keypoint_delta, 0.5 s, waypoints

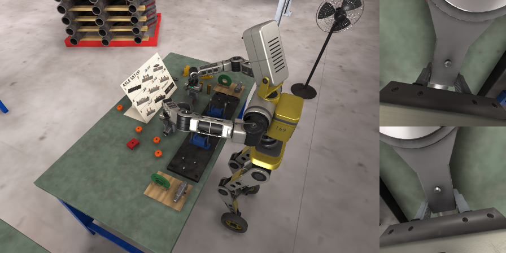R 31 1093 1289, 0 100 0, -90 0 44, 48. L -118 1093 983, 0 100 0, 90 0 -44, 48. Base. Camera 1933, 0 74 68, 100 -1 0

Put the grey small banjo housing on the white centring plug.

R500420500491500504509500496 L500420500491500504509500496 B500500500
